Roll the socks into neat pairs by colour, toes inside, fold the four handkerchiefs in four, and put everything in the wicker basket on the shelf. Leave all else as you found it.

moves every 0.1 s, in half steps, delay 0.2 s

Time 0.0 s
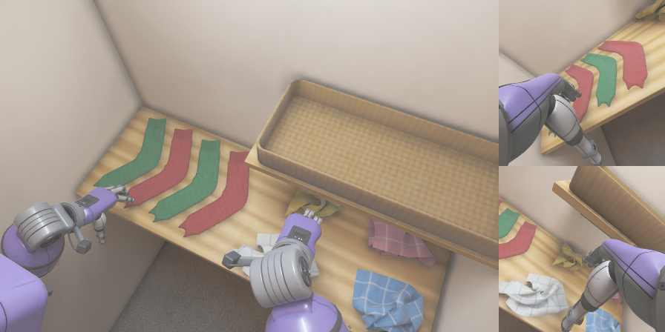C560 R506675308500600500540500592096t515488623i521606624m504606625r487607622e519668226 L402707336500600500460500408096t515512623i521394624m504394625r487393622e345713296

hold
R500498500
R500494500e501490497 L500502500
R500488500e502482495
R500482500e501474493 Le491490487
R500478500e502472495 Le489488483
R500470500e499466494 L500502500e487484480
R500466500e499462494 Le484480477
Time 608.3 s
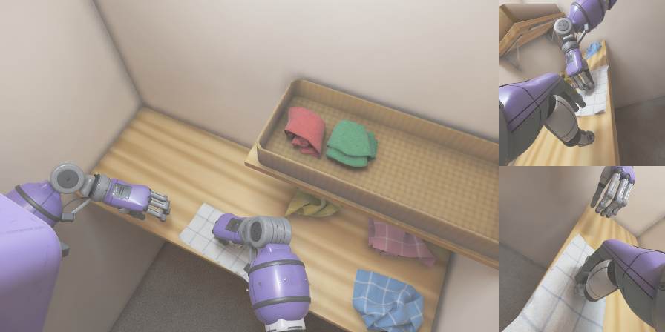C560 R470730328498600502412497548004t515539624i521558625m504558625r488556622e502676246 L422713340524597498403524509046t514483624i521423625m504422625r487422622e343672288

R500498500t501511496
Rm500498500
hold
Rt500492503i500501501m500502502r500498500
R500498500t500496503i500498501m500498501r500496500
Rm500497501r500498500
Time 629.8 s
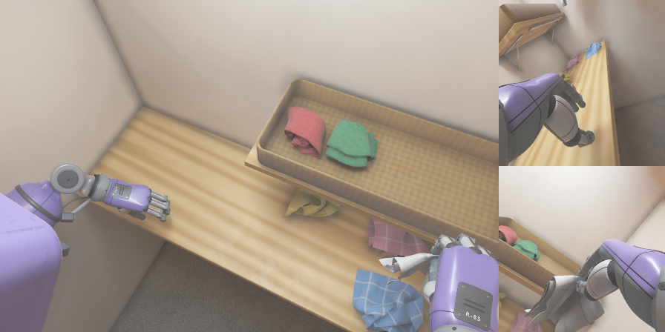C560 R553623287522586546536450578000t516545621i520559625m504556623r487555622e529663222 L422713340524597498403524509046t514483624i521423625m504422625r487422622e343672288

hold
hold
hold
hold
hold
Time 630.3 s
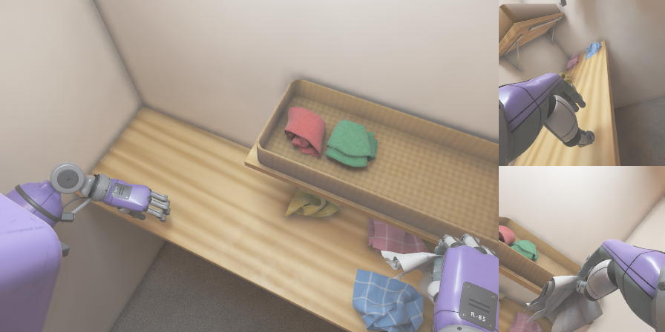C560 R553623287522586545537450578000t516545621i520559625m504556623r487555622e529663222 L422713340524597498403524509046t514483624i521423625m504422625r487422622e343672288

B504500500
B516500500
B529500500
B535500500
B528500500
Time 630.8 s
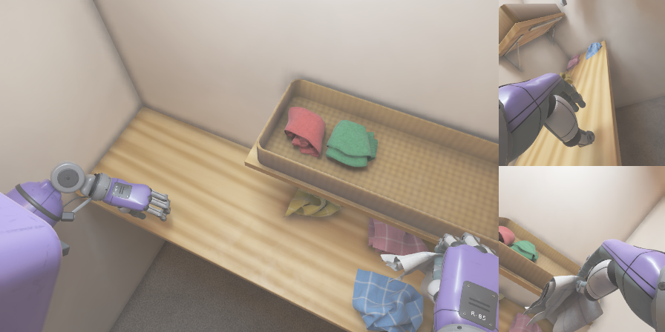C560 R553623287522586546536449578000t516545621i520559625m504556623r487555622e530663224 L423713341524597498403524509046t515483624i521423625m504422625r487422622e344672290

hold
hold
hold
R498498497
hold
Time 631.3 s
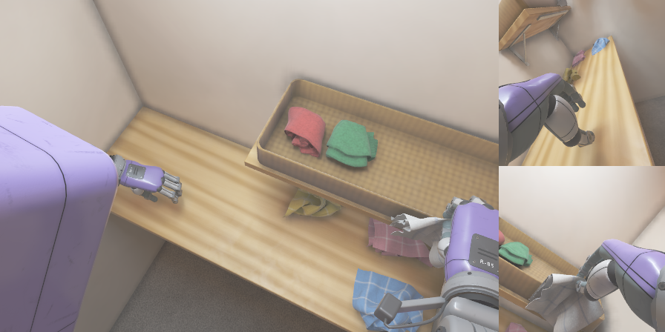C560 R558623299521587545537450579000t516545621i520559625m504556623r487555622e535663234 L428713352524597498403524509046t515483624i521423625m504422625r487422622e349672300

hold
hold
hold
hold
hold
